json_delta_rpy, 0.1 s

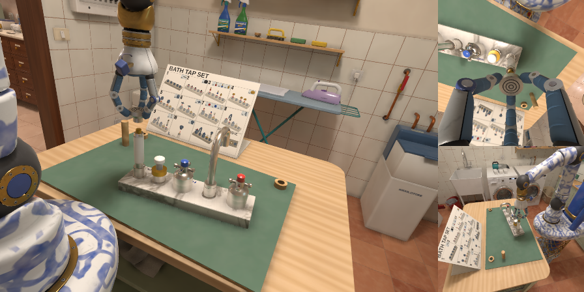R 397 68 230, 0 0 -100, 10 99 0, 36, tips 0 -26 146, 23 13 146, -22 13 146. Base. Camera -48 -334 440, 84 33 -44, 42 -90 13

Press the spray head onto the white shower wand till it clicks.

{"arm": {"position": {"x": -0.3, "y": -0.2, "z": -6.4}, "grip": 0.15}}
